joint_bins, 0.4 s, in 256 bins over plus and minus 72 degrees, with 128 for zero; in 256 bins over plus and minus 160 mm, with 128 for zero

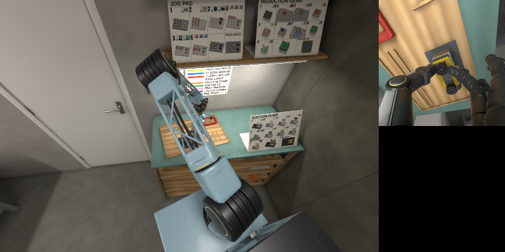R joints -11 58 -41 107 60 40 148, 653 -217 1031, 0 0 -100, -82 57 0, 21, tips 0 -23 175, 30 95 176, 0 21 178, -30 94 176. Torso joints 768. Camera 10 169 1917, 59 -29 -75, -44 -90 0

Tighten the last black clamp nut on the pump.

129 128 129 128 127 127 124 35 128 119 131 128 128 128 128 141 133 128 128 128 128
